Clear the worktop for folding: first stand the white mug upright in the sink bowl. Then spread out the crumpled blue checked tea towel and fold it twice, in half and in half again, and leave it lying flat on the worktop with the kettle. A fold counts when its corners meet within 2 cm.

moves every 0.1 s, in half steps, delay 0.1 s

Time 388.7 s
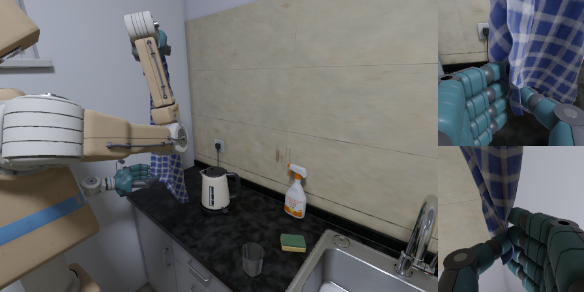C520 R436477480483514597403482485000t500488679i543505683m514505683r486505683l457505683e459548408 L413623485580517558558500419010t500520679i543484683m514484683r486484683l457484683e320608374

Lt500496499
L498496495t500501501i500500501m500500501r500500501l500500501
Lt500504502
L497498496t500505502
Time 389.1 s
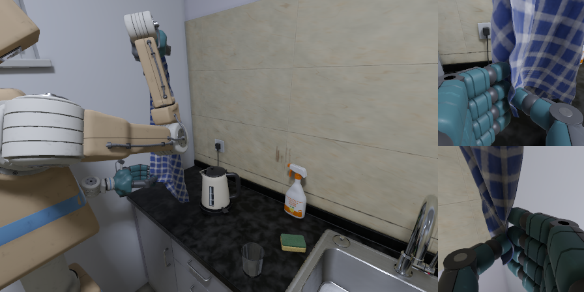C520 R436477480483514597403482485000t500488679i543505683m514505683r486505683l457505683e459548408 L412623484580517558558500419000t500513677i543487682m514487682r486487682l457487682e320608373

L497498496t500504502
L496498495t500504502
Li500499500m500499500r500499500l500499500
L498496495t500503501
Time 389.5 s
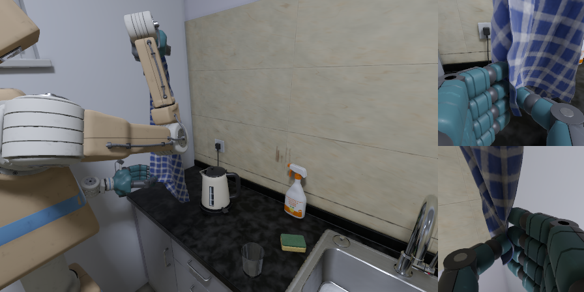C520 R436477480483514597403482485000t500488679i543505683m514505683r486505683l457505683e459548408 L412623484580517558558500419005t500517679i543487683m514487683r486487683l457487683e319608373

Lt500505502i500494501m500494501r500494501l500494501
hold
L497496496t500502501i500499500m500499500r500499500l500499500
Lt500496500i500505500m500505500r500505500l500505500
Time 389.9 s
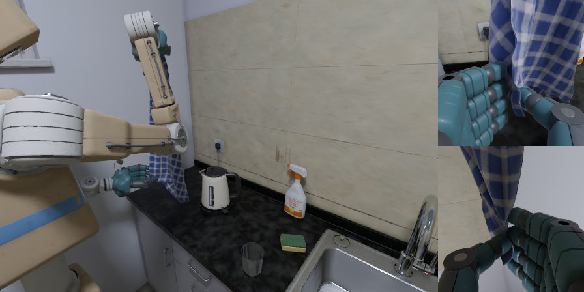C520 R436477480483514597403482485000t500488679i543505683m514505683r486505683l457505683e459548408 L411623484580517558558500419013t500521680i543482684m514482684r486482684l457482684e319608373

Lt500495500
Lt500495500i500505500m500505500r500505500l500505500
Lt500495500i500505500m500505500r500505500l500505500
Lt500495500i500505500m500505500r500505500l500505500
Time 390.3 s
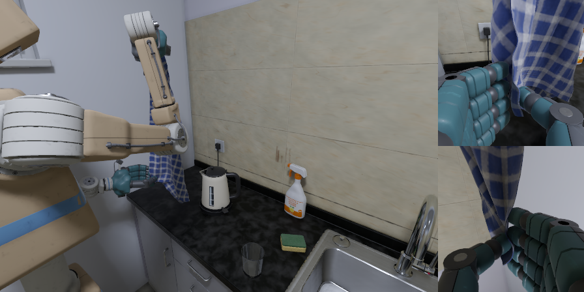C520 R436477480483514597403482485000t500488679i543505683m514505683r486505683l457505683e459548408 L411623484580517558558500419004t500517680i543488684m514488684r486488684l457488684e319608373

Lt500495500i500505500m500505500r500505500l500505500
Lt500495500i500505500m500505500r500505500l500505500
Lt500495500i500505500m500505500r500505500l500505500
Lt500498499i500501499m500501499r500501499l500501499
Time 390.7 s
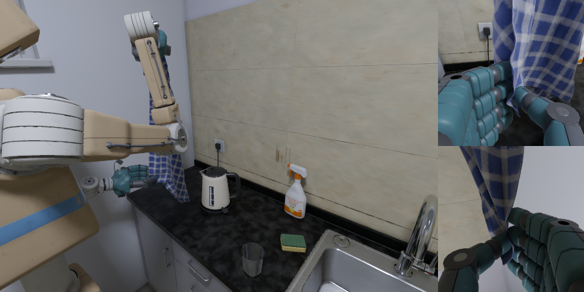C520 R436477480483514597403482485000t500488679i543505683m514505683r486505683l457505683e459548408 L411623484580517558558500419000t500514681i543492684m514492684r486492684l457492684e319608373

Lt500487494i500506497m500506497r500506497l500506497
Lt500477488i500511495m500511495r500511495l500511495
Lt500471484i500514494m500514494r500514494l500514494
Lt500472485
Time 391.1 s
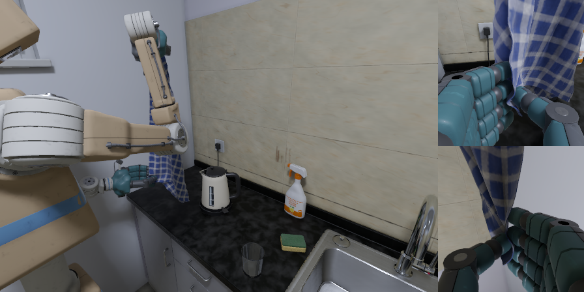C520 R436477480483514597403482485000t500488679i543505683m514505683r486505683l457505683e459548408 L411623484580517558558500419000t500513680i543494683m514494683r486494683l457494683e319608373

Ll500512495
Li500512495m500512495
hold
hold
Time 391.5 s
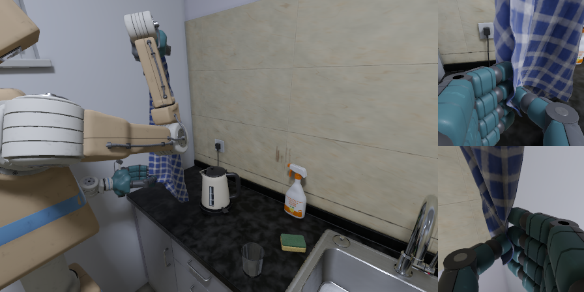C520 R436477480483514597403482485000t500488679i543505683m514505683r486505683l457505683e459548408 L411623484580517558558500419000t500513680i543494683m514494683r486494683l457494683e319608373

hold
hold
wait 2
R500490496e503494499 L502492496e504496506
R500476496e503480499 L502478496e504482506
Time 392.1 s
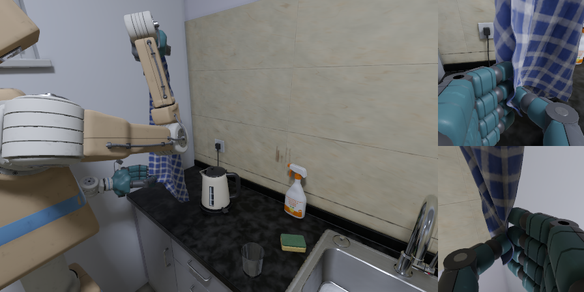C520 R436476480483514597403482485000t500488679i543505683m514505683r486505683l457505683e460547408 L411622484580517558558500419000t500513680i543494683m514494683r486494683l457495683e319607373

R501460494e503464499 L499460497e504468506
R501452494e505456498 L499450497e501460507
R500450496e504454500 L500452496e503460508
R500458496e501460498 L502458496e504462506
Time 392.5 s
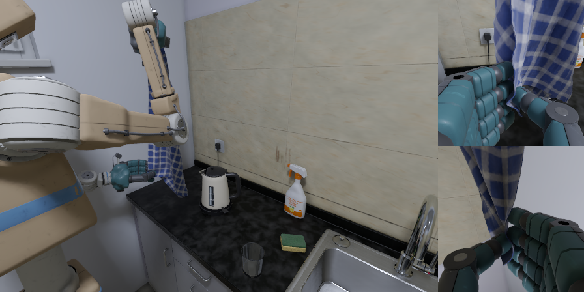C520 R436467480483514597403482485000t500488679i543505683m514505683r486505683l457505683e460538408 L411613484580517558558500419000t500513680i543494683m514494683r486494683l457495683e319599372

R500472496e497476496 L501472498e503468508
hold
hold
hold
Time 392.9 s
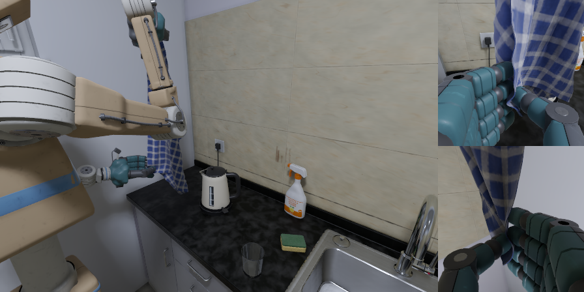C520 R436464480483514597403482485000t500488679i543505683m514505683r486505683l457505683e459535408 L411610484580517558558500419000t500513680i543494683m514494683r486494683l457495683e319595373

L500494496
hold
hold
hold
hold
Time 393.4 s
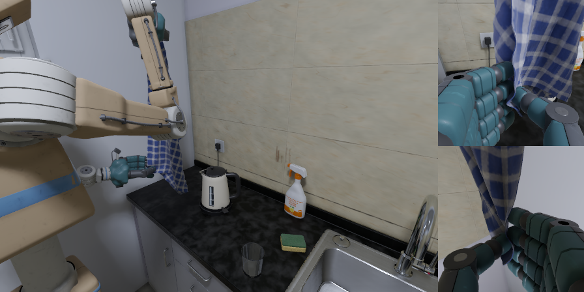C520 R436464480483514597403482485000t500488679i543505683m514505683r486505683l457505683e459535408 L411610484580517558558500419000t500513680i543494683m514494683r486494683l457495683e319595373

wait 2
R510500489498502504500 L500492500503500504500
R521506481496506507500 L497486505504500506500
R537514467494510515500 L495476511507500513500
R553522458490516524500 L494468517509500518500
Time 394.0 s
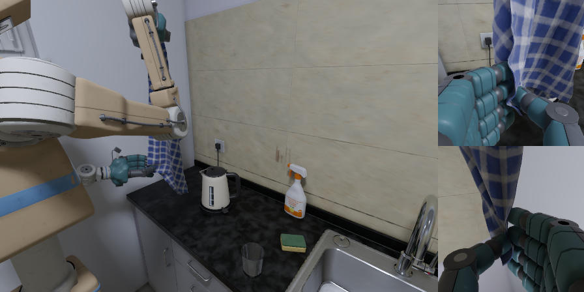C520 R439465478485515598403478489000t500488679i543505683m514505683r486505683l457505683e463536406 L411608485579519558558503419000t500513680i543494683m514494683r486494683l457495683e318595374

R569530448486520531500 L492460520511498523500
R577534443486522536500 L490456524513498527500
R580536440486522536500 L489452526515498528500
R577536441484522537500 L488454528515498528500
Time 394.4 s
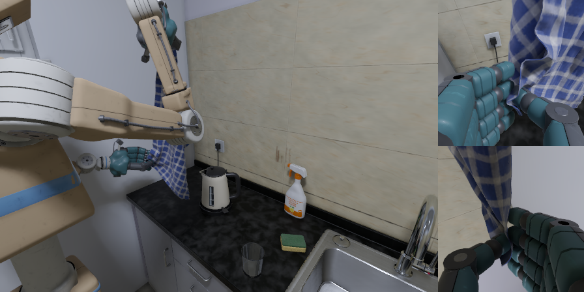C520 R454473467495522597411455506000t500488679i543505683m514505683r486505683l457505683e480537396 L408600491575528560556521420000t500513680i543495683m514495683r486495683l457495683e316596382

R577538441484522537500 L488454528515500528500
R576540440484524537500 L488454528515500528500
R571544440483524538500 L487456525514502530500
R565546439484526541500 L489458521516504531500
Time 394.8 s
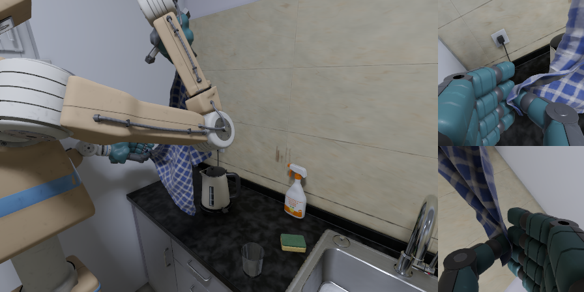C520 R471483454505533594430434527000t500489679i543505683m514505683r486505683l457505683e501535376 L406591497568537563549541423000t500513680i543495683m514495683r486495683l457495683e313596396

R557554441482526540500 L488460519516506531500
R549558444482526540500 L487464516513510531500
R540562448482526540500 L488466514512512533500
R533564449482526540500 L489468512510514532500
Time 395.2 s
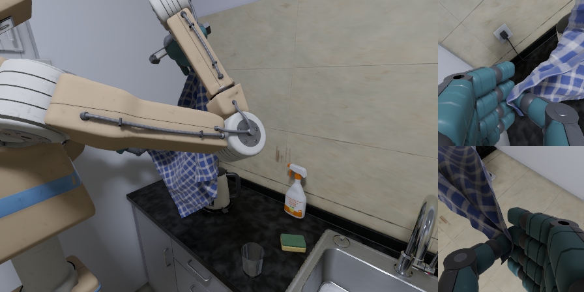C520 R484496442510547587460421547000t500489679i543505683m514505683r486505683l457505683e513533354 L403583502563546563531559426000t500512680i543495683m514495683r486495683l457495683e311594411

R527568451482526540500 L488470510510516532500
R523570451482524540500 L489472508510518532500
R519572449480524539500 L490474506510518534500
R519572449480526539500 L490474506510518534500
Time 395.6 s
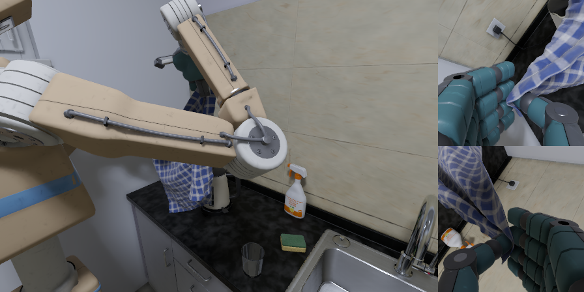C520 R490513432509562578496422563000t500489679i543505683m514506683r486505683l457505683e516532334 L401578504558556559506570429000t500512680i543495683m514495683r486495684l457495683e309589427

R521572450482526540500 L490472506508518533500
R523572451482526540500 L490474506508518533500
R523572451482526540500 L490474506510518532500
R521572450482524540500 L488474505510518532500
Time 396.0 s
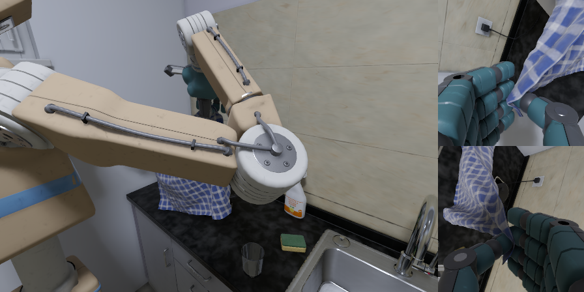C520 R495530421503574567532436570000t500489679i543505683m514506683r486506683l457505683e516530314 L399572506550566556477572435000t500512680i543495684m514494684r486494684l457495683e312583440

R519572449481524537500 L487474503509518531500
R514568451480522535500 L487476500505516530500
R505560455483516529500 L482482495503510524500
R496552460485510521500 L480486490501506516500
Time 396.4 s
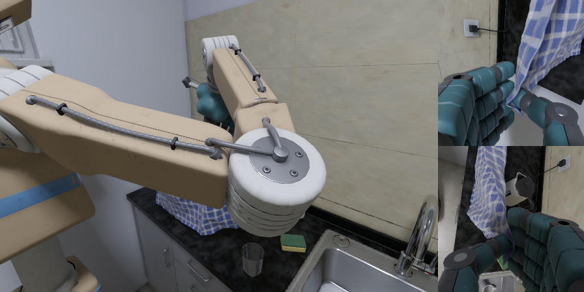C520 R499546411491582556559459570000t500489679i543506683m514506683r486506683l457505683e513527299 L397568506541573554453568443000t500512680i543494684m514494684r486494684l457495684e317578449

R486548461486506515500 L478488482497502510500
R482544464486504511500 L475492478495500509500
R480542465487502509500 L473496477495500506500
R478542464489500508500 L472502476495502504500
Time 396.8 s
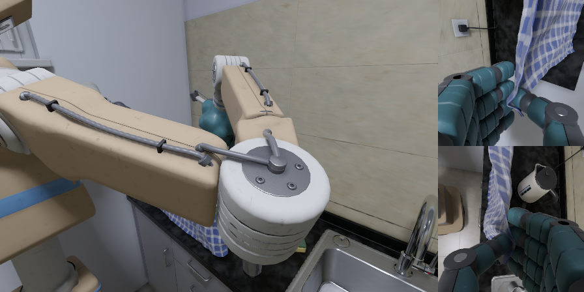C520 R496558403484586548566474570000t500489679i543506683m514506683r486506683l457506683e511530294 L392566502536578552447563443000t500512680i543494684m514494684r486494684l457494684e315576451

R477544466490500506500 L471510474494502504500
R474544467490500506500 L472516472492502503500
R473544468491500504500 L471526474491502504500
R473542468493500501500 L468536475490502506500
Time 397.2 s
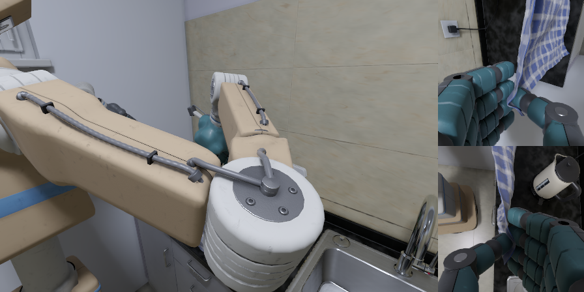C520 R491569396479589541567483572000t500489679i543506683m514506683r486506683l457506683e507534289 L387569496534581548444558441000t500512680i543494684m514494684r486494684l457494684e307574450

R473542470 L468540475492500507500t500474486
R472542472496500500500 L469542473492500507500
R473542470496502500500 L469544473492500507500
R473544473496502500500 L472544476492500507500
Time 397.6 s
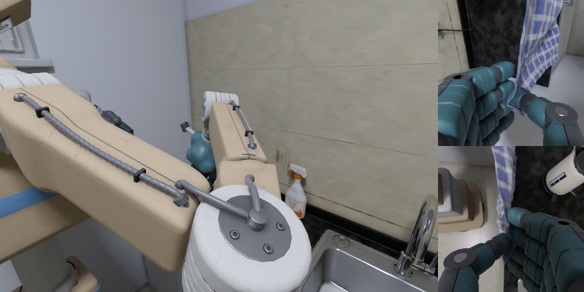C520 R486579390479590538567485573000t500489679i543506683m514506683r486506683l457506683e503540284 L380579490530586542441551438000t500512680i543494684m514494684r486494684l457494684e301578442

R475542478496500498500 L474542480492500507500
R476540481496500498500 L475542483491500509500
R477540484496500498500 L476544485491500509500
R477540484497500496500 L478542486492500507500
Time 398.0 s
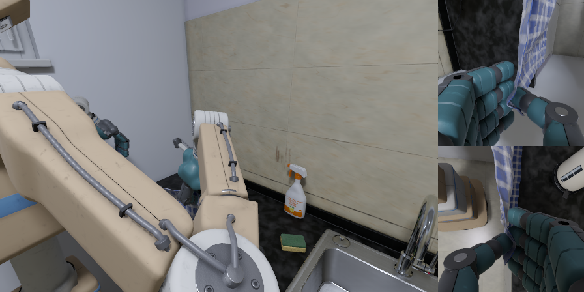C520 R481589386480591536568486572000t500489679i543506683m514506683r486506683l457506683e495553282 L375589486525590537438544435000t500511680i543494684m514494684r486494684l457494684e299582435

R480532486 L480532487495500504500
R486522488 L484522492496500503500
R492510494498500499500 L491510495
hold
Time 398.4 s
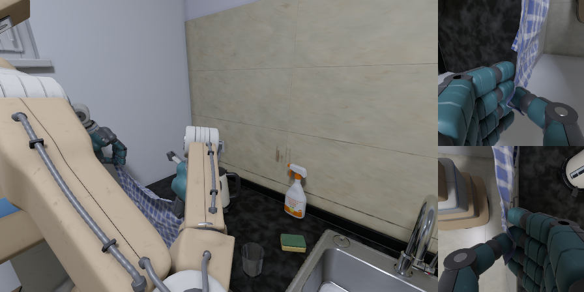C520 R477597384481592536567486573000t500489679i543506683m514506683r486506683l457506683e487562282 L371597484522592533437539433000t500511680i543494684m514494684r486494684l457494684e298583430

hold
hold
hold
hold
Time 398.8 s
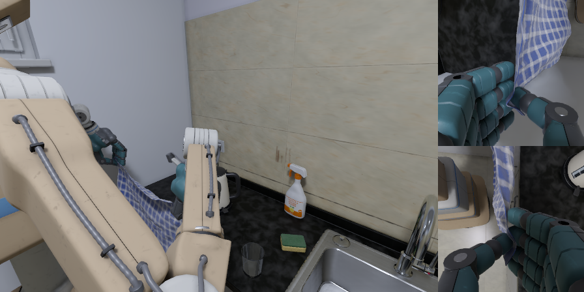C520 R477597384481592535567486573000t500489679i543506683m514506683r486506683l457506683e487562282 L372597484522592533437539433000t500511680i543494684m514494684r486494684l457494684e298583430

R496496498
L496498500
hold
hold
